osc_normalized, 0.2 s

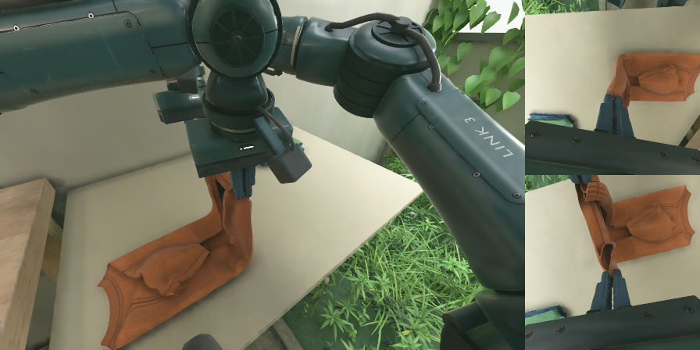R 480 0 191, -17 -6 -98, -34 94 0, 5. L 350 -54 193, 24 -1 -97, -9 99 -3, 3. Base. Head -15 36. Camera 114 -23 391, 78 -21 -59, -26 -97 0

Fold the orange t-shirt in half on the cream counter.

[-0.024, 0.069, 0.016, 0.000, 0.000, 0.000, 0.87, -0.029, 0.075, 0.016, -0.004, 0.026, 0.039, 0.95, 0.000, 0.000, 0.000, 0.000, 0.000]
